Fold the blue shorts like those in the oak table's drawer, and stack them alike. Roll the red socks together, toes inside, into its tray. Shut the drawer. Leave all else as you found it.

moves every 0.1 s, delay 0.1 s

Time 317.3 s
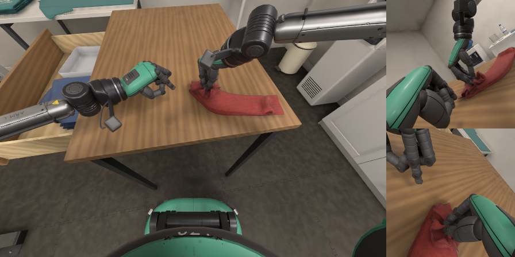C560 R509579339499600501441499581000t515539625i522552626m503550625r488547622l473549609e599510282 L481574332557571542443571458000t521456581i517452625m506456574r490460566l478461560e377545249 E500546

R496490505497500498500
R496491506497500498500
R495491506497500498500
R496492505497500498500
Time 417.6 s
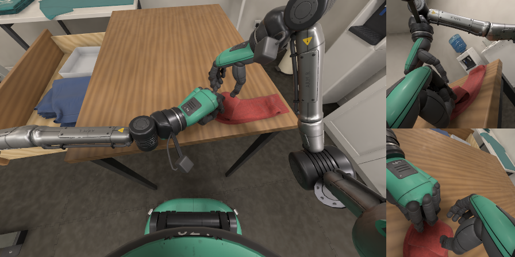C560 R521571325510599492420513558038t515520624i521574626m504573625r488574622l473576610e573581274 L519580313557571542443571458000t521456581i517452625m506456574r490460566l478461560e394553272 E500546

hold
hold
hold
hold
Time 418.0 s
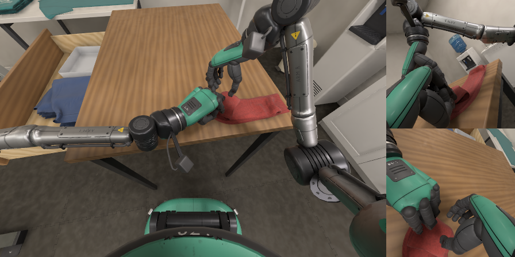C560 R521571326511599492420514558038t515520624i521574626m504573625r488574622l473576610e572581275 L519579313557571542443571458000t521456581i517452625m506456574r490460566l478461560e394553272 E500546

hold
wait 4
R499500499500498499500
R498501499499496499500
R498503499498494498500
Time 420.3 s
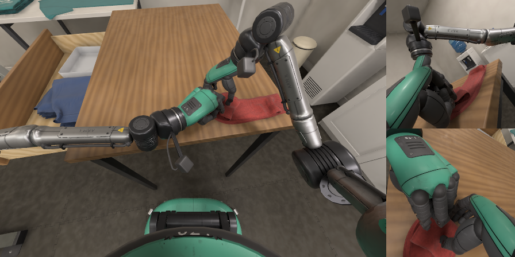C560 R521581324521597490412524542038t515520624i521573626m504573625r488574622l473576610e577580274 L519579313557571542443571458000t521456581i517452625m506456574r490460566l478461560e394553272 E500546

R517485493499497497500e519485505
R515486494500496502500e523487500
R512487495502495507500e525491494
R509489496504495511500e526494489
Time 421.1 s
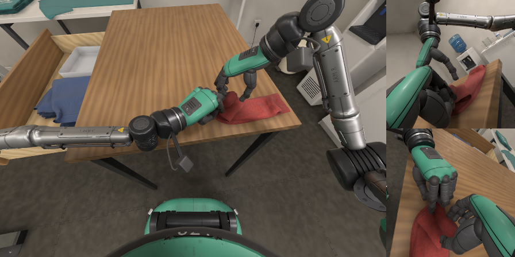C560 R529572321506600498406506533038t515520624i521574626m504573625r488574622l473576610e593575268 L519579313557571542443571458000t521456581i517452625m506456574r490460566l478461560e394553272 E500546

R501499499502499505500
hold
hold
hold
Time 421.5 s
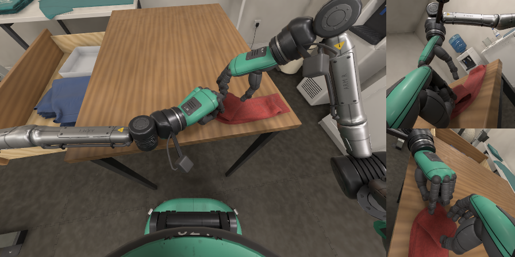C560 R529572321500600501405499531038t515520624i521574626m504573625r488574622l473576610e594576266 L519579313557571542443571458000t521456581i517452625m506456574r490460566l478461560e394553272 E500546

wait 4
R495500502499501498500
R490500504499502497500
R486500505498504495500
R484501505498505494500
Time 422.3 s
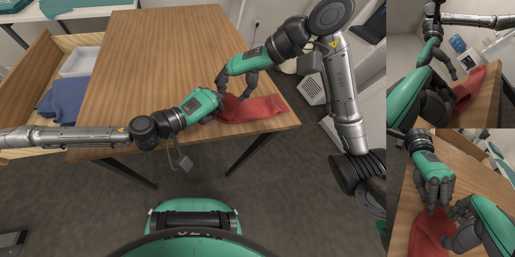C560 R526572322503600499406503533038t515520624i521574626m504573625r488574622l473576610e592575270 L519579313557571542443571458000t521456581i517452625m506456574r490460566l478461560e394553272 E500546

R485501505497505494500
R487502505497506494500
R490502504498506494500
R494504502498505493500
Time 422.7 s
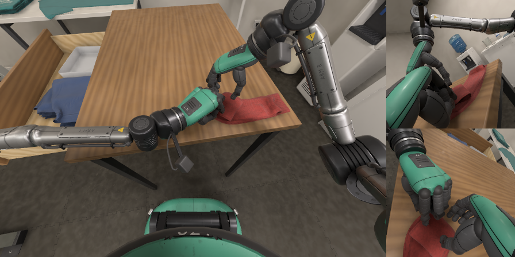C560 R521573324511599494409512540038t515520624i521574626m504573625r488574622l473576610e587573276 L519579313557571542443571458000t521456581i517452625m506456574r490460566l478461560e394553272 E500546

R497510501498503494500
R499516500498501496500
R500519500498500497500
R501517500499500497500
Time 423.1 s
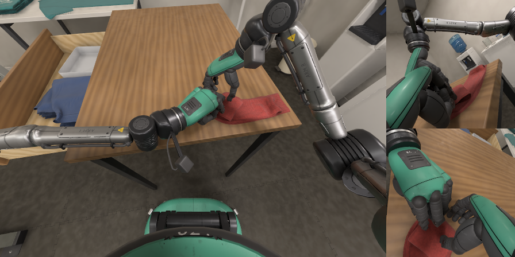C560 R520578324518598491412520543038t515520624i521574626m504573625r488574622l473576610e586573276 L519579313557571542443571458000t521456581i517452625m506456574r490460566l478461560e394553272 E500546

R501510500
R500504499
hold
hold
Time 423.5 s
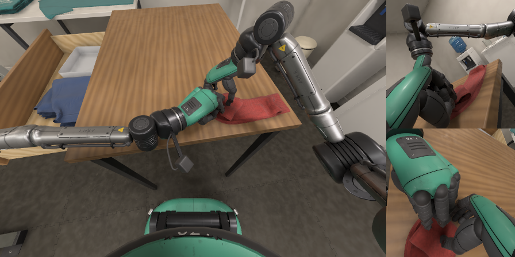C560 R520581324520597491412522543037t515521624i521573626m504573625r488574622l473576610e586573275 L519579313557571542443571458000t521456581i517452625m506456574r490460566l478461560e394553272 E500546

hold
R501501499t500504500i500494500m500496500r500495500l500496500
R503501499499500498500
R503501499498500497500t500504500i500494500m500495500r500495500l500496500
R503501499498500496500t500504500i500494500m500495500r500495500l500496500
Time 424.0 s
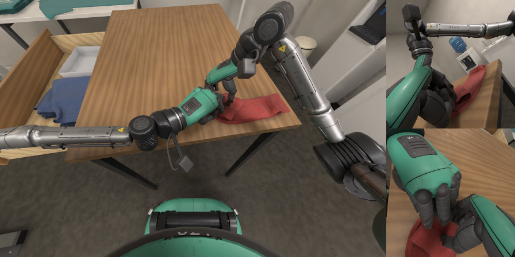C560 R521581324522597489413525542029t515524624i521568626m504569625r488569622l473572610e586573276 L519579313557571542443571458000t521456581i517452625m506456574r490460566l478461560e394553272 E500546

R502501499498500496500i500494500r500495500l500495500
R503500499498500495500t500503500i500494500m500495500r500495500l500495500
R503500499497500494500t500503500i500494499m500495500r500495500l500495500
R503500499497500493500t500504500i500493499m500495500r500495500l500495500
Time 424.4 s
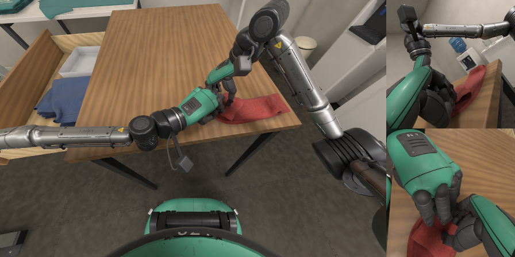C560 R522581323529595486415532541019t515527624i521561626m504563625r488563622l473566610e585571278 L519579313557571542443571458000t521456581i517452625m506456574r490460566l478461560e394553272 E500546

R502501499496500492500t500504500i500494500m500495500r500495500l500494500
R501501499496500493500t500505500m500495500r500495500l500494500e491497506
R501500498t500505500i500494500m500495500r500495500l500494500 L499496500
R503499498499500498500t500506500i500493499m500495500r500495500l500494500 L498493499
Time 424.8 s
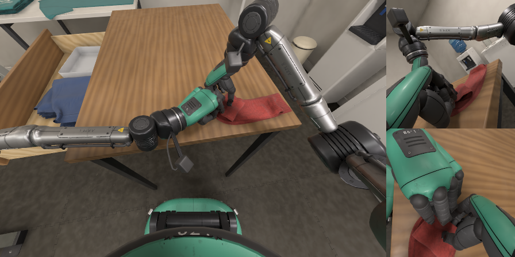C560 R523582322537591482418542540011t514530625i521556626m504557625r488556622l473558610e582570280 L518579313557571542443571458000t521456581i517452625m506456574r490460566l478461560e394553272 E500546

R504498498t501507500i500492499m500495500r500495500l500494500 L497490499
R503498499t501504499i500492498m500494500r500494500l500494500 L496489499
Rm500494500r500494500l500494499 L494488499
Ri500497499m500493499r500495500 L493489499
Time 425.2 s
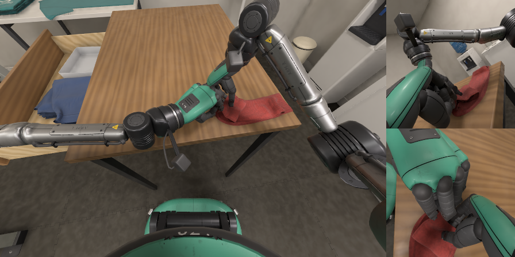C560 R524581322538591482419542540009t515528626i522552626m504552626r487550622l473551610e583570280 L517575313557571542443571458000t521456581i517452625m506456574r490460566l478461560e392550271 E500546

R500500499t501516497i499494498m500497498 L492491500
Rt503532489i498485494m501494496l500499500 L491491500
Rt505546478i497477488m501490493 L488492501
Rt507548474i497474486m501487492r500499499 L487494501
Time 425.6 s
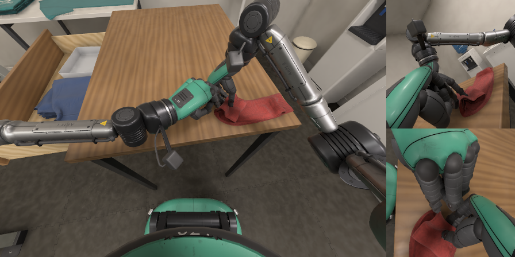C560 R524581322538591482418542539005t514531625i521551626m502552626r487549623l473549609e583570280 L512571313557571542443571458000t521456581i517452625m506456574r490460566l478461560e388546269 E500546

L489496501
Rt507547475i497474487 L491497501
hold
Rm501485492
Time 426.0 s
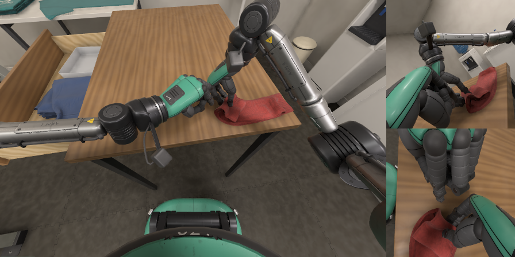C560 R524581322538591482418542540004t514532625i521551626m504553626r487549622l473549609e583570280 L509570313557571542443571458000t521456581i517452625m506456574r490460566l478461560e386545265 E500546

Ri497473486 L500500500
hold
Rt507547474
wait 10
R501496500502499503500
R502492500503499506500
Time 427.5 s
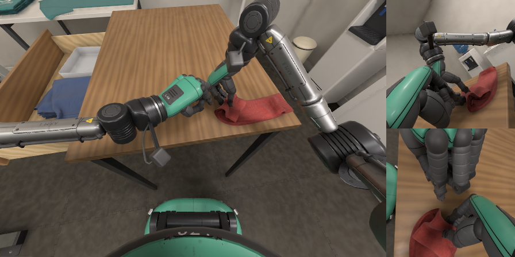C560 R524581322538591482418542539004t514532625i521551626m502552626r487549622l473549609e583570280 L509570313557571542443571458000t521456581i517452625m506456574r490460566l478461560e386545265 E500546

R504488499505498510500
R505486499506497514500
R505486498507495517500
R506486498507495518500
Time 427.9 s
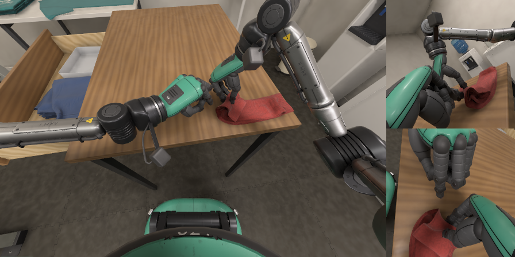C560 R525576322520597491410522538004t514532625i521551626m502552626r487549622l473549609e588572275 L509570313557571542443571458000t521456581i517452625m506456574r490460566l478461560e386545265 E500546

R506487498507495518500
R507489498507495518500
R507491498507495519500t507547475e507516476
R507492497506495519500e504518476
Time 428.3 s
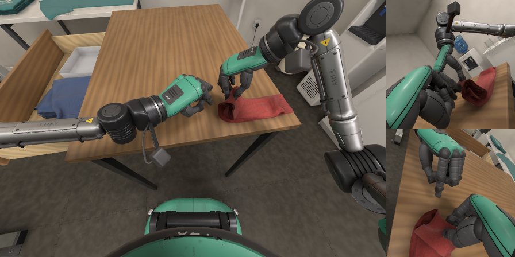C560 R527572322499600501406498533004t514533625i521551626m502553627r487549622l473549609e593578266 L509570313557571542443571458000t521456581i517452625m506456574r490460566l478461560e386545265 E500546

R507494497506495519500e501518476
R508495498506494518500e499516476
R508497498505494519500
R509498498504493519500
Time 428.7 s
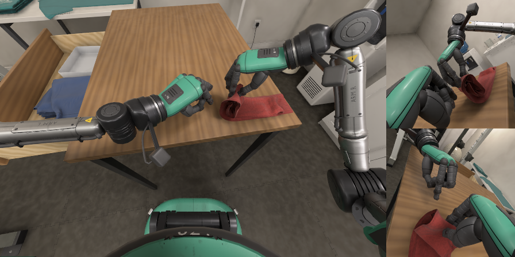C560 R529569321472596508408471525004t514534625i521552626m502553627r487549622l473549609e593584256 L509570313557571542443571458000t521456581i517452625m506456574r490460566l478461560e386545265 E500546

R510499498503493519500
R510499498503493518500
R510500498503494517500
R509500497503494516500m503484491
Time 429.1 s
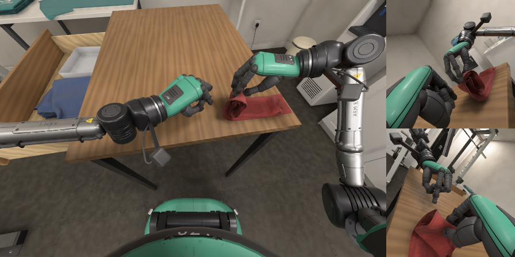C560 R532569320447585508417447515004t515534625i521552626m502553627r487549622l473549609e589589250 L509570313557571542443571458000t521456581i517452625m506456574r490460566l478461560e386545265 E500546

R507500498503495513500
R505501499502496509500
R502501499501498505500
hold
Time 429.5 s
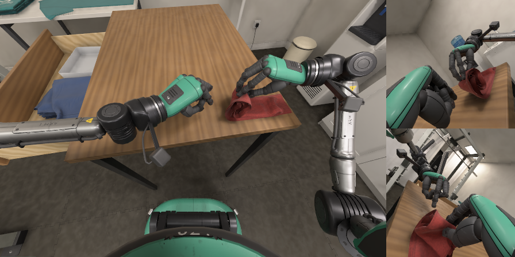C560 R534569320434575507426433508004t515534625i521553626m503554627r487549622l473549609e587592247 L509570313557571542443571458000t521456581i517452625m506456574r490460566l478461560e386545265 E500546

hold
R500499500
hold
hold
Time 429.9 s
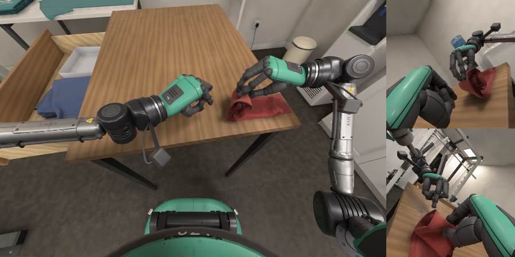C560 R534569320433574507426433508004t515534625i521553626m503554627r487549622l473549609e587592247 L509570313557571542443571458000t521456581i517452625m506456574r490460566l478461560e386545265 E500546

hold
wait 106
Re512495498
Re528487494
Re538479492
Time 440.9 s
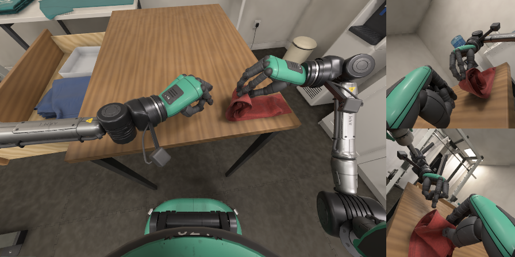C560 R534568320434574507426433507004t515534625i521553626m503554627r487549622l473549609e592589246 L509570313557571542443571458000t521456581i517452625m506456574r490460566l478461560e386545265 E500546

Re539475492
Re536472493
Re533471494
Re531469496
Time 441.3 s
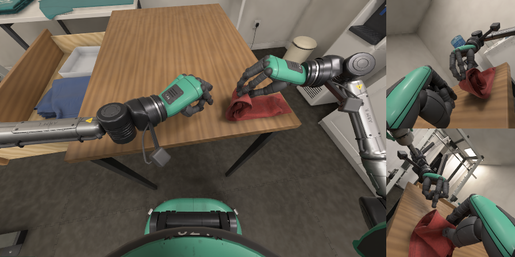C560 R534569320433574507426433507004t515534625i521553626m503554627r487549622l473549609e607578244 L509570313557571542443571458000t521456581i517452625m506456574r490460566l478461560e386545265 E500546

R501500500e528468497
Re525467498
R501499501e519472499
R500500500499501500500
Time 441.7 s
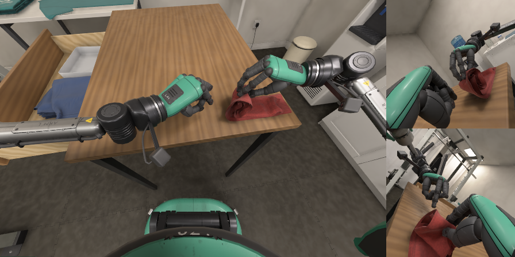C560 R534568320433574507426433507004t515534625i521553626m503554627r487549622l473549609e617565243 L509570313557571542443571458000t521456581i517452625m506456574r490460566l478461560e386545265 E500546

R500500500
hold
hold
hold
R501500499501499501500
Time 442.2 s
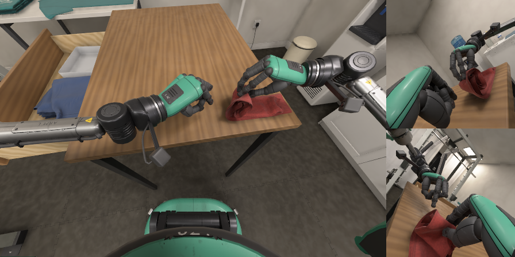C560 R534568320433574507426433508004t515534625i521553626m503554627r487549622l473549609e617564243 L509570313557571542443571458000t521456581i517452625m506456574r490460566l478461560e386545265 E500546

R503500499501497503500
R505500499500496504500
R507501499500496505500
R508502499500495505500
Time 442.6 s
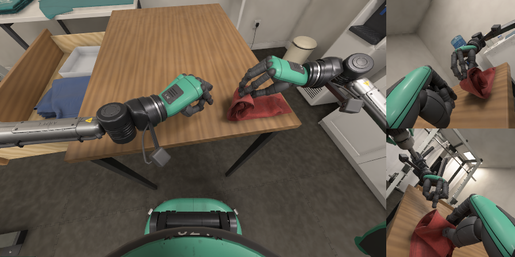C560 R536569319429570504430429504004t515535625i521553626m503554627r487549622l473549609e616566243 L509570313557571542443571458000t521456581i517452625m506456574r490460566l478461560e386545265 E500546

R509504499500495505500
R510504499500495505500
R511505498501495504500
R512505498501494503500
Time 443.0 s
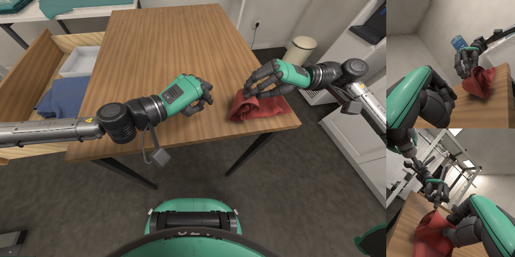C560 R540571318425566499434425498004t515535625i521553626m503554627r487549622l473549609e614569244 L509570313557571542443571458000t521456581i517452625m506456574r490460566l478461560e386545265 E500546

R513507499500493502500
R513509500499493502500
R511511500500494501500
R508511500500496500500
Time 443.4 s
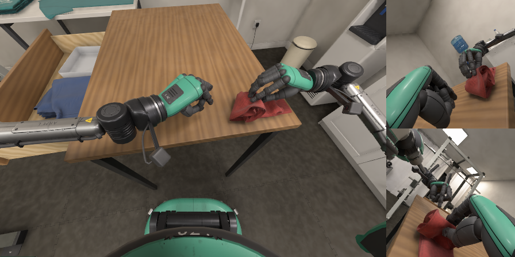C560 R545574318424564492436423493004t515535625i521553627m503554627r487549622l473549609e613570246 L509570313557571542443571458000t521456581i517452625m506456574r490460566l478461560e386545265 E500546

R504510500500497500500
hold
hold
R500500499
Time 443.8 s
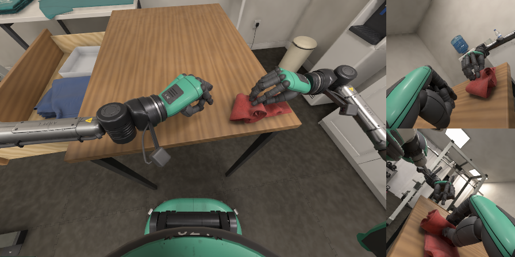C560 R546576318424564491437423492004t515535625i521553627m503554627r487549622l473549609e612571247 L509570313557571542443571458000t521456581i517452625m506456574r490460566l478461560e386545265 E500546

hold
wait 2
R499498500t505540479i497475488m502487492r500501500l499503501
R499497500t502520492i499494497m501501497r500512501l497511502
R498497500t500493499i500516500m500515499r500521500l498522501
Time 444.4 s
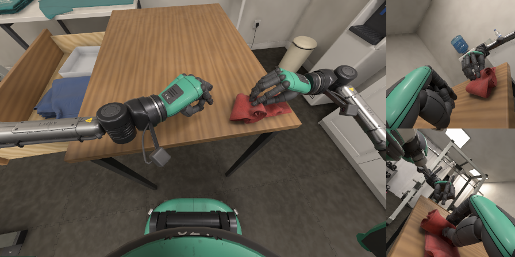C560 R546576318424564491437423492004t516535625i522554627m506554627r487551623l472551610e612570247 L509570313557571542443571458000t521456581i517452625m506456574r490460566l478461560e386545265 E500546

R498497500t499482500i499520500m498519499r501522500l500523500
R498497500t499478500i499520497m499516498r501513499
R499496499m499511499r501509499l501509499
R499497499t500495500i500504499m500504500l501505499
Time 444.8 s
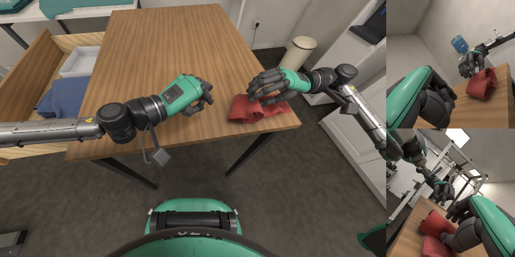C560 R545575318424564491437423492041t515519624i521575625m504574625r487573622l471575610e612570247 L509570313557571542443571458000t521456581i517452625m506456574r490460566l478461560e386545265 E500546

R498497499
R498497500t500502500i500498501
R498497500
R499497500t500501500
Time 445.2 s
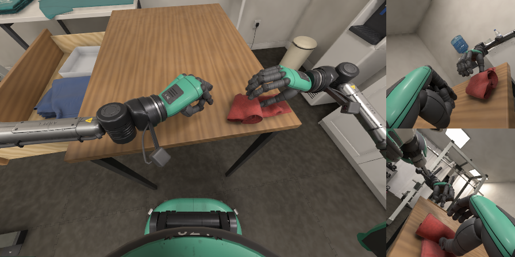C560 R544574318424564491437423492045t515517624i521576625m504577626r488577622l472579609e612570247 L509570313557571542443571458000t521456581i517452625m506456574r490460566l478461560e386545265 E500546

R500496500
R505492500
R511488501
R516486501
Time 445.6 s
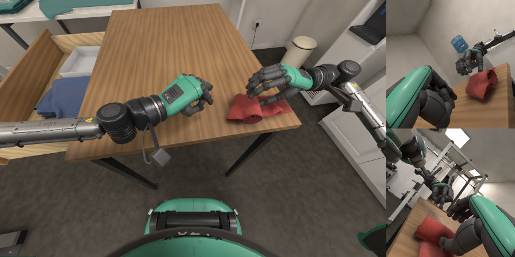C560 R545572318424564491437423492044t515517624i521576625m504577626r488577622l472579609e613569248 L509570313557571542443571458000t521456581i517452625m506456574r490460566l478461560e386545265 E500546

R516486502500500499500
R509489501500501497500
R502490501501501493500
R497490500501501489500
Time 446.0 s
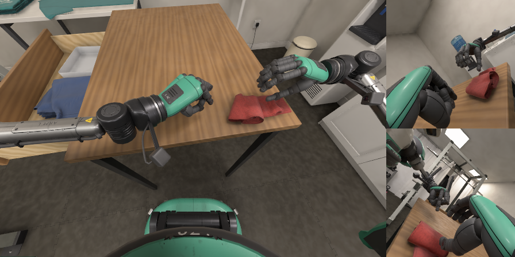C560 R550567318425566491434425492044t515517624i521576625m504577626r488577622l472579609e615565248 L509570313557571542443571458000t521456581i517452625m506456574r490460566l478461560e385545265 E500546

R496488500501502486500
R494489500501503484500
R493492500502503482500
R491496500501503482500
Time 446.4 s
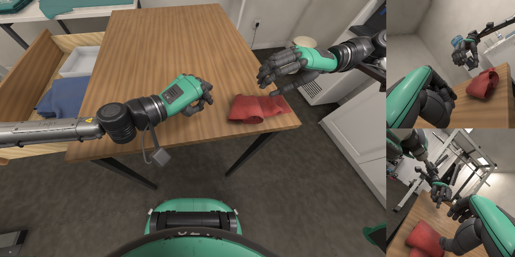C560 R549563319443582495418443493044t515517624i521576625m504577626r488577622l472579609e618558250 L509570313557571542443571458000t521456581i517452625m506456574r490460566l478461560e386545265 E500546

R489498500501504482500
R487500499501504482500
R486500498501503482500
R485501498500503482500
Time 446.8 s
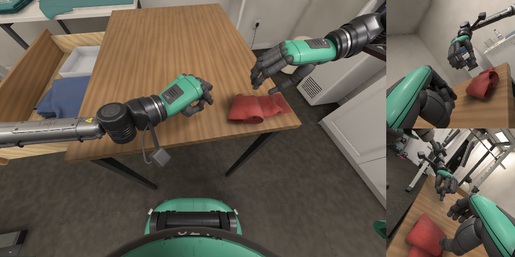C560 R545564319466594498406466497044t515517624i521576625m504577626r488577622l472579609e619553254 L509570313557571542443571458000t521456581i517452625m506456574r490460566l478461560e386545265 E500546

R485501498500504482500
R485502498500504482500
R486503498500504483500
R488504498500504484500
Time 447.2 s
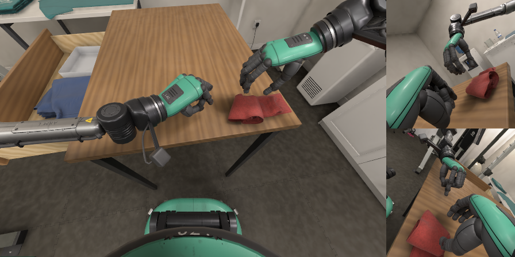C560 R540565318491600500400491502044t515517624i521576625m504577626r488577622l472579609e616551261 L509570313557571542443571458000t521456581i517452625m506456574r490460566l478461560e386545265 E500546

R489504498500504485500
R491504498500503487500
R493503499500502490500
hold
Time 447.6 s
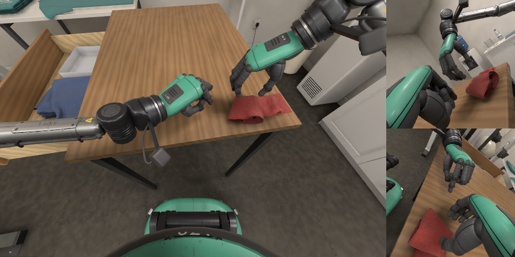C560 R537566318508600500400508506044t515517624i521576625m504577626r488577622l472579609e612550267 L509570313557571542443571458000t521456581i517452625m506456574r490460566l478461560e386545265 E500546

hold
hold
hold
hold
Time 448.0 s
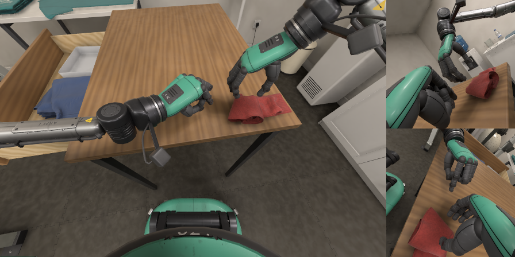C560 R537566318510599500401510507044t515517624i521576625m504577626r488577622l472579609e612550268 L509570313557571542443571458000t521456581i517452625m506456574r490460566l478461560e386545265 E500546

R498502499500500498500t500497500i500503500m500503500r500503500l500503500 L494498502
R496505499500499496500 L488497505e492491491
R494509498499498494500 L481495508
R494511499499498493500 L477495509
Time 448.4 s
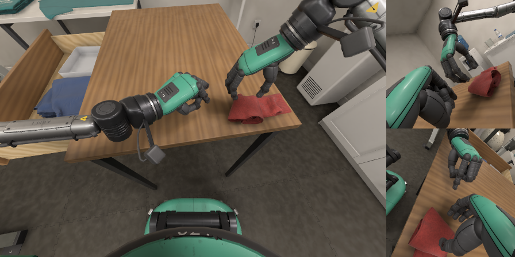C560 R535569317516599499401516505049t515515624i521579625m504579626r488580622l472582609e610550270 L504569316557571542443571458000t521456581i517452625m506456574r490460566l478461560e383542262 E500546

R495514499499499492500 L475495511
R497515499500499493500 L476495511
R499518499500499495500 L476494511
R500519499500499497500 L477494510
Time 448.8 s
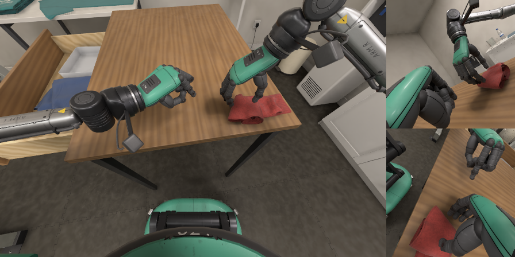C560 R534575317524597499403524504049t515515624i521579625m504579626r488580622l472582609e608551272 L495567319557571542443571458000t521456581i517452625m506456574r490460566l478461560e378539254 E500546

R500518500 L480495508
R500515500 L484496507
R500509500 L491498504
hold
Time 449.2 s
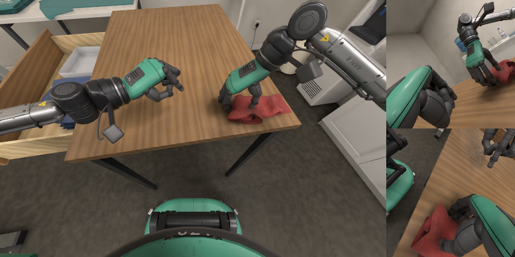C560 R534581317525597499403525503050t515514624i521579625m504579626r488580622l472582609e608553271 L488565322557571542443571458000t521456581i517452625m506456574r490460566l478461560e376537249 E500546

R500500500
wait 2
R501501500t500506500i500495500m500495500r500495500l500495500
R502501500
R503501500500500498500i500495500m500494500r500495500
R503501500500500497500t500505500i500495500m500494500r500495500l500495500
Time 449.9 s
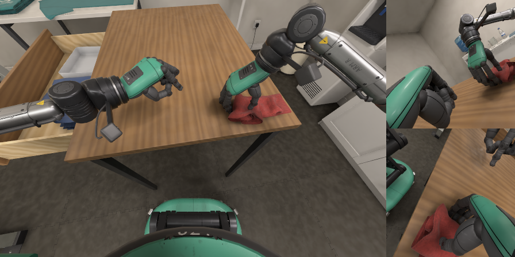C560 R535581317526596499404526503042t515518624i521574626m504574626r488575622l472577609e608553270 L488565322557571542443571458000t521456581i517452625m506456574r490460566l478461560e376537249 E500546

R502501500500500496500i500494500m500494500r500494500l500495500
R503500500500500496500t500504500i500494500m500494500r500494500l500495500
R503500500500500495500t500504500i500494500m500494500r500494500l500495500
R503501499499500494500t500504500i500494500m500494500r500494500l500495500
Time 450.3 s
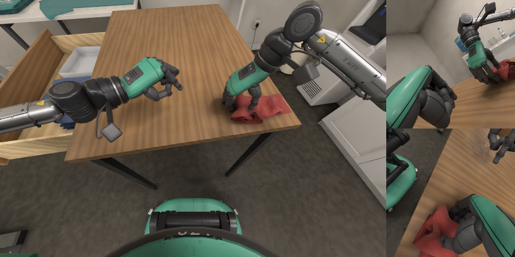C560 R536581317532595499405532503031t515521624i521568626m504567626r488568622l472571609e608553272 L488565322557571542443571458000t521456581i517452625m506456574r490460566l478461560e376537249 E500546

R502501499499500493500t500504500i500494500m500494500r500494500l500495500
R502501500500500492500t500505500i500494500m500494500r500494500l500495500
R502501500500500491500t500505500i500494500m500494500r500494500l500495500
R503501500500500490500t500506500i500493500m500494500r500494500l500495500
